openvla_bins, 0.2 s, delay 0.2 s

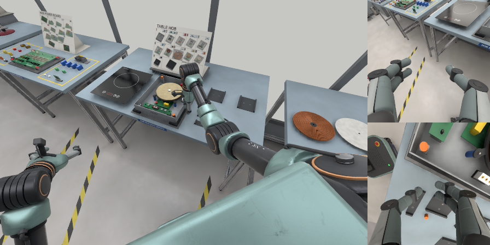R 22 -74 800, 0 61 79, -12 -79 61, 25, tips 0 -22 145, 12 20 146, -12 20 147. L -444 102 519, -42 -19 89, 91 -12 40, 69, tips 0 43 146, 12 -43 147, -12 -43 146. Base. Head -22 52. Camera 1537, 0 -61 -79

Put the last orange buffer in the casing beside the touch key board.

161 130 131 128 144 149 51 128 128 128 128 128 128 128 128 128 128 128 128 128 128 128 141 128 128 128 128 128 128 128 128 128 128 128 128 128 128
